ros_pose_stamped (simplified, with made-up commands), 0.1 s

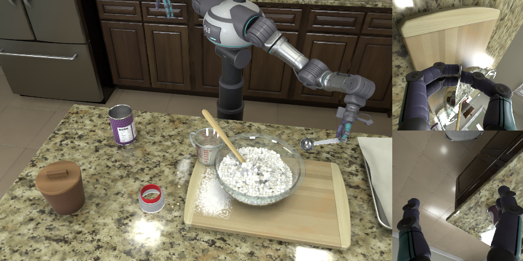R 274 -85 329, 0 0 -100, 0 100 0, 83, tips 0 -50 96, 8 49 97, -8 49 97. L 112 649 126, 62 30 -72, 52 54 67, 0, tips 0 6 84, 8 -3 85, -8 -3 85. Camera 882 1056 843, -41 -64 -65, -83 56 -3
right_pose: {position: {x: 0.2742, y: -0.0852, z: 0.3286}, orientation: {x: -0.001, y: 1.000, z: 0.000, w: 0.000}}
right_gripper: {position: 0.0832}
right_thumb: {thumb_x: 0.0000, thumb_y: -0.0498, thumb_z: 0.0961}
right_index: {index_x: 0.0076, index_y: 0.0490, index_z: 0.0969}
right_middle: {middle_x: -0.0076, middle_y: 0.0490, middle_z: 0.0969}
left_pose: {position: {x: 0.1117, y: 0.6492, z: 0.1257}, orientation: {x: 0.386, y: 0.844, z: 0.287, w: 0.237}}
left_gripper: {position: 0.0000}
left_thumb: {thumb_x: 0.0000, thumb_y: 0.0057, thumb_z: 0.0842}
left_index: {index_x: 0.0076, index_y: -0.0031, index_z: 0.0846}
left_middle: {middle_x: -0.0076, middle_y: -0.0030, middle_z: 0.0850}

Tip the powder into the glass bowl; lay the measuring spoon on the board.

right_pose: {position: {x: 0.2746, y: -0.0853, z: 0.3285}, orientation: {x: -0.001, y: 1.000, z: 0.000, w: 0.000}}
left_pose: {position: {x: 0.1167, y: 0.6498, z: 0.0900}, orientation: {x: 0.347, y: 0.846, z: 0.311, w: 0.259}}
left_thumb: {thumb_x: 0.0000, thumb_y: -0.0088, thumb_z: 0.0706}
left_index: {index_x: 0.0076, index_y: 0.0099, index_z: 0.0729}
left_middle: {middle_x: -0.0076, middle_y: 0.0100, middle_z: 0.0747}
